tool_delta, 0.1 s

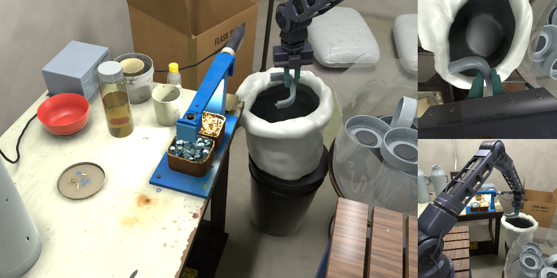R 262 787 1044, 11 99 -3, 99 -11 0, 17. Camera 1572, 1 70 71, 100 -1 0

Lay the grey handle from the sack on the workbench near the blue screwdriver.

R427482481500499501483
